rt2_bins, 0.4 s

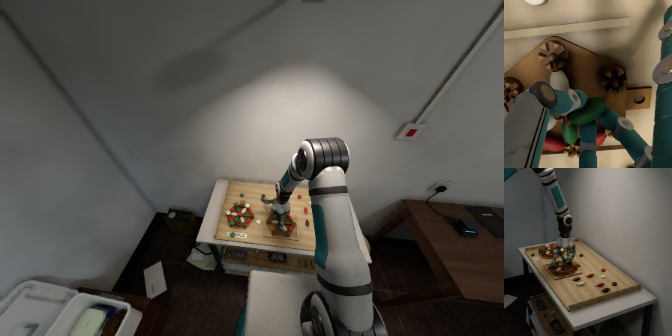R 535 94 64, 0 0 -100, 49 -87 0, 18, tips 0 -16 145, 100 -33 140, 10 14 145, -10 14 145, -94 -30 144. Base. Camera 24 196 953, 70 7 -71, 10 -99 0

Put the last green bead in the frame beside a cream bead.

0 128 127 116 128 128 124 250 128 128 128 128 128 128 128 128 128 128 128 128 128 128 128 128 128 128
